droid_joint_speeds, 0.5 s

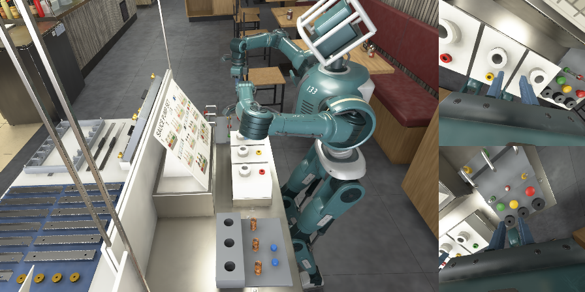R joints 117 74 -102 120 103 -98 67, 363 -319 262, 0 0 -100, -34 -94 0, 27. L joints 105 16 -99 110 -78 81 -74, 355 -3 204, 0 -1 -100, 25 -97 1, 34. Torso joints 425. Base. Camera 418 992 913, 4 -79 -61, -100 0 -6

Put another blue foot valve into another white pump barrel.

[0.00, 0.00, 0.00, 0.00, 0.00, 0.00, 0.00, 0.75, 0.07, 0.83, -0.11, 0.58, -0.08, 0.02, -0.19, 0.69, -0.002, 0.000, 0.000, 0.000]
